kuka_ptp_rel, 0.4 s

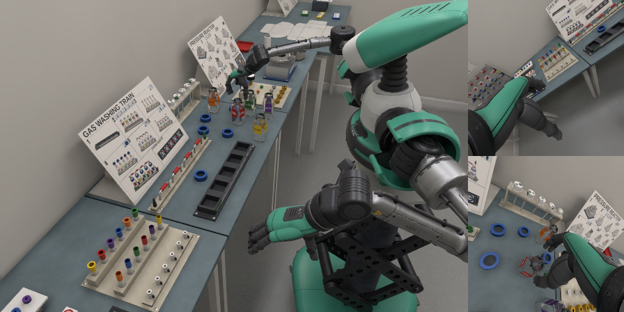R joints 75 94 -71 112 57 -68 65, 467 -494 143, 0 0 -100, 78 -63 0, 65, tips 15 7 124, 24 87 125, 6 87 125, -10 40 66, -21 39 60. L joints 109 107 -75 116 105 -79 -8, 377 433 298, -1 0 -100, -94 34 1, 96, tips 15 12 123, 21 -106 124, 4 -106 125, -13 -107 122, -28 -104 102. Torso joints 238. Base. Camera 469 911 908, 1 -79 -62, -100 0 -2

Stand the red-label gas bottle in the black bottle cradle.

R: PTP_REL {A1 -3.30, A2 -1.57, A3 -2.54, A4 -0.79, A5 -4.84, A6 3.13, A7 4.54}
R: GRIP(57.0)
R: SET_thumb({thumb_x -0.1, thumb_y 2.9, thumb_z 0.0})
R: SET_index({index_x 0.0, index_y -2.8, index_z 0.2})
R: SET_middle({middle_x 0.2, middle_y -2.9, middle_z 0.0})
R: SET_little({little_x -0.8, little_y 0.0, little_z -0.3})
